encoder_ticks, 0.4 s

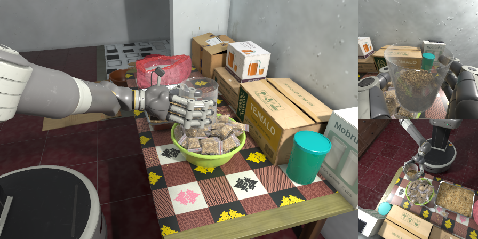R joints 64 86 52 129 3 -87 54, 677 -58 285, 99 -8 -15, -8 -100 2, 100, tips 0 -65 176, 30 57 178, 0 58 178, -30 60 178. Torso joints 555. Camera 435 -708 689, 21 80 -56, 97 -26 0
2771,3030,2644,3516,2077,1057,2663,100,0,-65,176,30,57,178,0,58,178,-30,60,178,555

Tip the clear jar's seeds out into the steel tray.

2613,3073,2669,3485,2112,1005,2601,86,0,-42,176,30,44,178,0,44,178,-30,46,178,556
